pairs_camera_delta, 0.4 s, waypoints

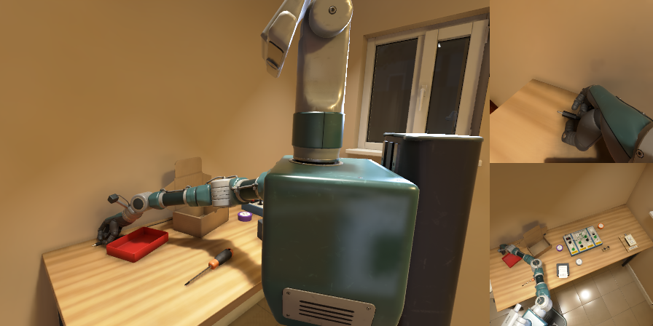R -532 299 886, -36 89 -28, -77 -11 63, 12, tips 17 28 106, 18 67 107, 6 44 74, -10 40 66, -21 39 60. Base. Camera 453, 2 -99 -16

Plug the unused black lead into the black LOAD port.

position x=-1 y=+10 z=+2 rotation rx=+0.0 ry=+0.1 rz=+0.1 grip=-6 thumb thumb_x=+0 thumb_y=+5 thumb_z=-1 index index_x=+0 index_y=-6 index_z=-1 middle middle_x=+1 middle_y=+0 middle_z=+0 ring ring_x=+0 ring_y=+0 ring_z=-1 little little_x=+1 little_y=+0 little_z=-1 | base forward=+0 left=-1 turn_left=+0.0
